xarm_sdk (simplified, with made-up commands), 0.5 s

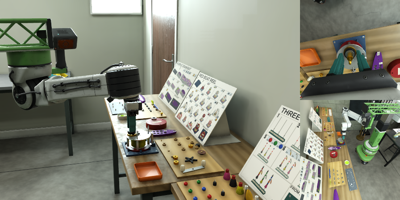R 709 65 106, 0 0 -100, 13 99 0, 40. Base. Camera 372 -1070 564, 34 90 -27, 94 -35 -1
arm.set_servo_cartesian([708.6, 64.8, 106.2, -180.0, -0.1, 172.7])
arm.set_gripper_position(359)
base.move(0.0, 0.0, 0.0)

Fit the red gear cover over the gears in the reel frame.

arm.set_servo_cartesian([710.3, 67.5, 148.6, -180.0, 0.0, 172.7])
